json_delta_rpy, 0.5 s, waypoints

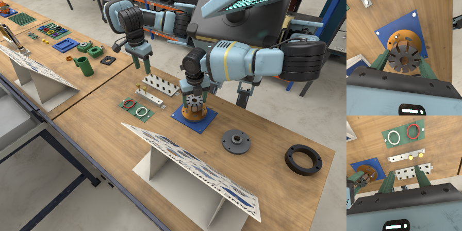R 375 -305 1020, 0 0 -100, -22 -98 0, 54. L 378 -62 912, 1 1 -100, -66 75 0, 76. Base. Camera 907 148 1522, -54 -33 -77, -45 89 -7

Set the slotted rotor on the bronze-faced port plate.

{"right": {"position": {"x": -0.3, "y": 0.0, "z": 0.2}}, "left": {"position": {"x": -2.8, "y": -1.9, "z": -4.6}, "rotation": {"roll": 0.2, "pitch": -1.1, "yaw": 0.0}, "grip": 0.60}}
